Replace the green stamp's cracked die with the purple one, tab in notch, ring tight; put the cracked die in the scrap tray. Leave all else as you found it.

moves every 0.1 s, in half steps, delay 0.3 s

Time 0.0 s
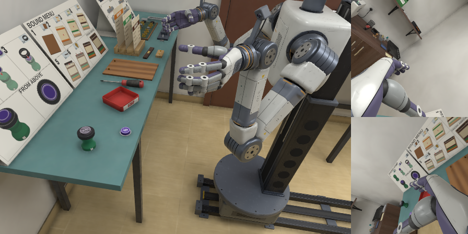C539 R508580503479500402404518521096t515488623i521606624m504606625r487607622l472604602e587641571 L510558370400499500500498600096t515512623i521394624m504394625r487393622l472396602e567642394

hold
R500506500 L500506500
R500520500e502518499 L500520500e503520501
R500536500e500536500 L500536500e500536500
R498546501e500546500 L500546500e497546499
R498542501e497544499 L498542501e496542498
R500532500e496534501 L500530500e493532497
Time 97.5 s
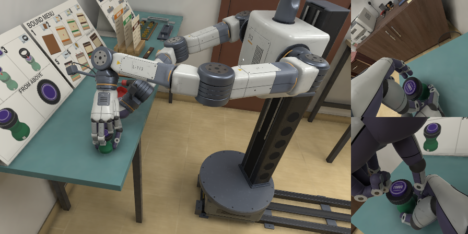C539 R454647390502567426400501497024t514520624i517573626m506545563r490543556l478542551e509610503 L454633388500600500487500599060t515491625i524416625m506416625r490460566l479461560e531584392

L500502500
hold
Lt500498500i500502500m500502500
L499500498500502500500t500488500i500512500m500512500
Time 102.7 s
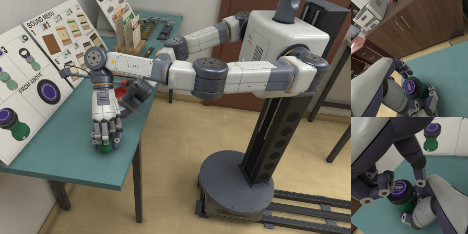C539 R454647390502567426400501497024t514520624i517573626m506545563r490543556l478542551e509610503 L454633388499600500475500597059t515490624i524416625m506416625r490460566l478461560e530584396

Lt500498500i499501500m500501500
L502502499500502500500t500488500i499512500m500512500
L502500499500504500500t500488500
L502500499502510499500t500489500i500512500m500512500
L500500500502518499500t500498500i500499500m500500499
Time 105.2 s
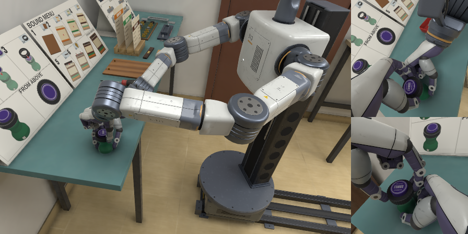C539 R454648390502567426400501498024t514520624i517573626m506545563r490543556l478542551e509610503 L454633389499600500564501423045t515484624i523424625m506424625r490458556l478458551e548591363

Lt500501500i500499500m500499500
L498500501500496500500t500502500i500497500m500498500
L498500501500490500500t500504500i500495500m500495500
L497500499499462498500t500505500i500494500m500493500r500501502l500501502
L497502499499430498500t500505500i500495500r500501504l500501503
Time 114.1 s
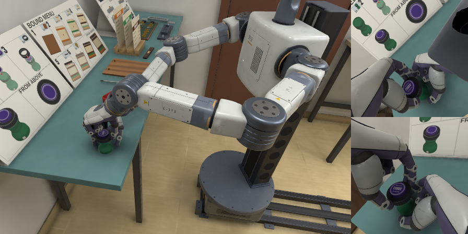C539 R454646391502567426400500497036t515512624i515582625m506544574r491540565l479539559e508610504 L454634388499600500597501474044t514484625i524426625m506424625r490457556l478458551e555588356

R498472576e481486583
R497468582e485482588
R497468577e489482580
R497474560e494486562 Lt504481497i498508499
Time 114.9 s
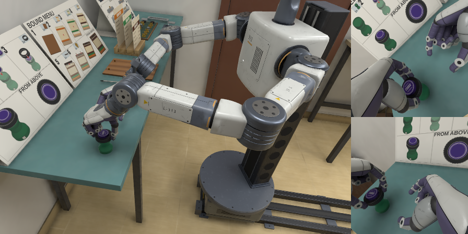C539 R453636415502567426400500498038t515510624i515583625m506544574r490540566l479539560e503607530 L454634388499600500597501474044t514484625i524426625m506424625r490457556l478458551e555588356

hold
hold
hold
hold
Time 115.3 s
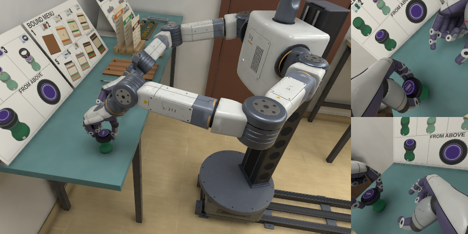C539 R453635418502567426400500497038t515510624i515583625m506544574r490540566l479539560e503606533 L454634388499600500597501474045t516484625i523425626m506424625r490457556l478458551e555587356

R497502499
hold
hold
Lt501481497m500509498
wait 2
L494496499
L487484502
L462482504500498500500
L442488508500496500500
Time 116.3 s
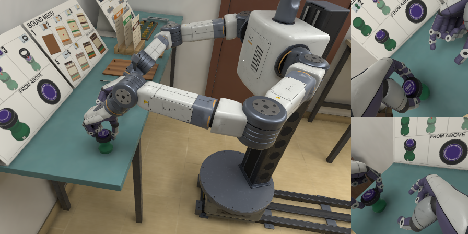C539 R453635418502567426400500497038t515510624i515583625m506544574r490540566l479539560e503606533 L454634388499600500597501474045t515484625i523425626m506424626r490457556l478458551e555587356

L437500511500496500500
L445510508500496500500
L466518504
L486520500
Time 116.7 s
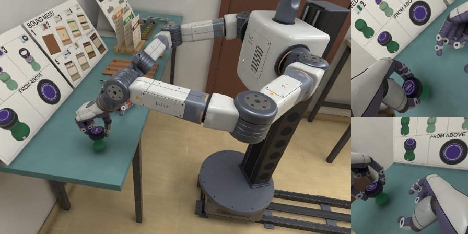C539 R453635418502567426400500497038t515510624i515583625m506544574r490540566l479539560e503606533 L447631389500600500597500476045t515484625i523425626m506424626r490457556l478458551e550587362

L497514499
L500510500
hold
hold
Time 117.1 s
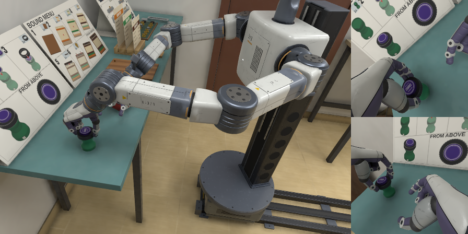C539 R453635418502567426400500497038t515510624i515583625m506544574r490540566l479539560e503606533 L439634390500600500597500477045t515484625i523425626m506424626r490457556l478458551e543588369

hold
L497502499
Lt500481497
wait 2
L502502499
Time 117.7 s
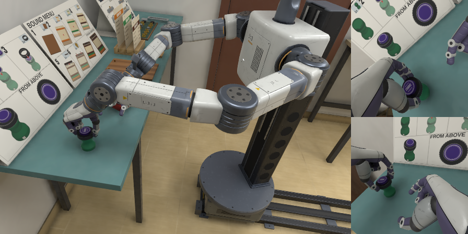C539 R453635418502567426400500497038t515510624i515583625m506544574r490540566l479539560e503606533 L439634390500600500597500477045t515484625i523425626m506424626r490457556l478458551e543588369

L500500500
hold
hold
hold
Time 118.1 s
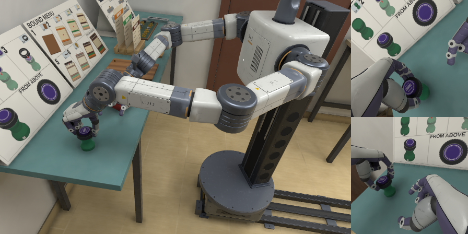C539 R453635418502567426400500497038t515510624i515583625m506544574r490540566l479539560e503606533 L439634390500600500597500477045t515484625i523425626m506424626r490457556l478458551e543588370

Lt500485497i500507498m500507498
L502506499t500494499i500503499m500503499
L502510499t500501500i500499500m500499500
L502510499t500503500i499497500m500497500
Lt500505500i499495500m500495500
Lt500507500i500491500m500492500r500500503l500500502
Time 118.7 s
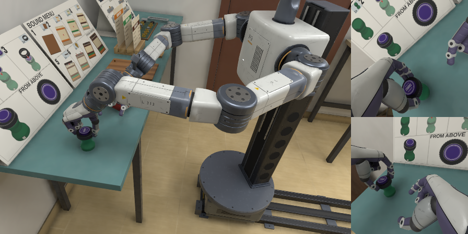C539 R453635418502567426400500497038t515510624i515583625m506544574r490540566l479539560e503606533 L439634390500600500597500477045t514485624i523425625m506424626r490457556l478458551e543588370

Lt500504500i501493500m500495500r500500504l500502505
Lt501501500i501497500r500502504l500501503
Lr500502506l501502505
Lr500502505
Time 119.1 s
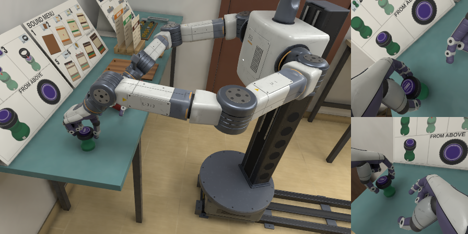C539 R453635418502567426400500497038t515510624i515583625m506544574r490540566l479539560e503606533 L439635390500600500597500477056t514490624i523419625m506418626r490457556l478458552e543589369

Lr500501504
L500498500l500500502
Lr500500502
hold
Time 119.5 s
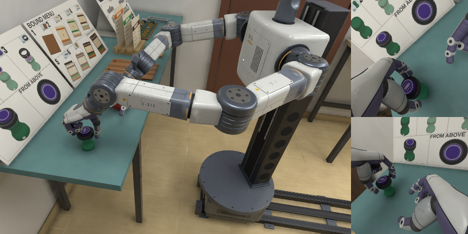C539 R453635418502567426400500497038t515510624i515583625m506544574r490540566l479539560e503606533 L439635390500600500597500477060t515491624i524416625m506416626r490459563l479461558e543589369

Lr500500501
hold
L500496500
L502480499
L504460499504498499500
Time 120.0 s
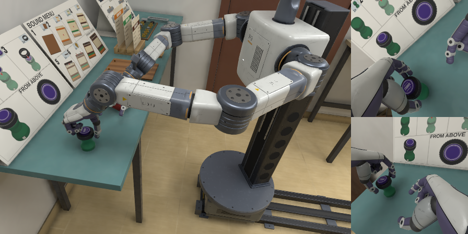C539 R453635418502567426400500497038t515510624i515583625m506544574r490540566l479539560e503606533 L439635390500600500597500477060t515491624i524416625m506416626r490459566l478461559e543589369

L517438500515490497500
L533424502528480495500
L550420500543470495500
L565432499554464495500e567494431
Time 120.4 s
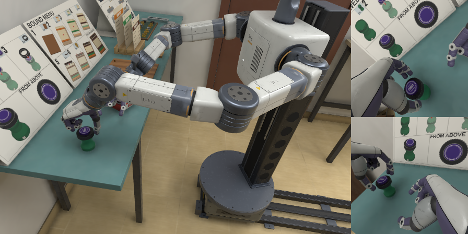C539 R453635418502567426400500497038t515510624i515583625m506544574r490540566l479539560e503606533 L440629390500600502598500479060t515491624i524416625m506416626r490460566l478461559e543587369

L566448501557464498500e573502429
L557464502549470501500
L536482502532482500500
hold
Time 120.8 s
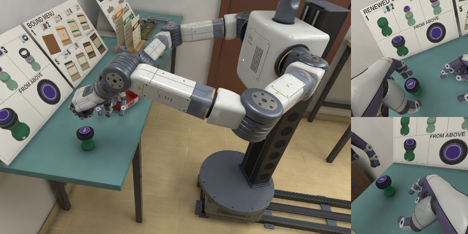C539 R453635418502567426400500497038t515510624i515583625m506544574r490540566l479539560e503606533 L451614392499594533600501501060t515491624i524416625m506416626r490460566l478461559e553584359

hold
L498500501
hold
hold
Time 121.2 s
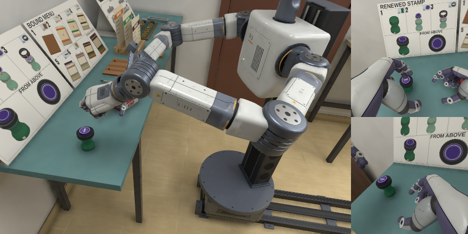C539 R453635418502567426400500497038t515510624i515583625m506544574r490540566l479539560e503606533 L457610393494586550599500512060t515491624i524416625m506416626r490460566l478461559e563586350

hold
hold
hold
hold
